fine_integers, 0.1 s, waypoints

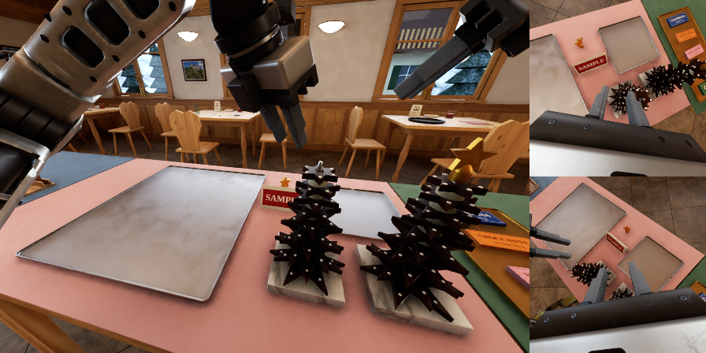R 463 -132 1131, 37 52 -77, 81 -58 0, 38. L 411 39 1063, 43 -32 -85, -59 -80 0, 32. Base. Camera 129 19 1132, 87 19 -45, 21 -98 0
46320,-13219,113088,-23969,-12289,-8673,3817,41089,3903,106305,27163,-8910,7833,3182,0,0,0

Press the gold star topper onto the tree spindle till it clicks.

46298,-13246,113032,-24029,-12265,-8746,3885,45687,5520,104909,27106,-8989,7863,3182,-12,12,4
